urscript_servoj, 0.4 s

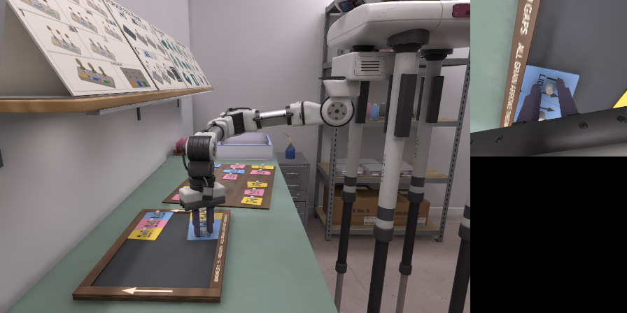R joints 16 82 -94 100 81 -88 -36, 661 288 30, 0 0 -100, 86 50 0, 26. Torso joints 644. Base. Camera 553 1024 410, 3 -97 -23, -100 -3 -1
servoj([0.2838, 1.4332, -1.6375, 1.7521, 1.4221, -1.5317, -0.6206])
rq_move(196)
set_torso([0.644])
set_base([0.000, 0.000, 0.0000])

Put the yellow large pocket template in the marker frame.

servoj([0.2922, 1.4671, -1.6210, 1.7644, 1.4580, -1.5428, -0.6200])
set_base([0.000, 0.000, -0.0001])
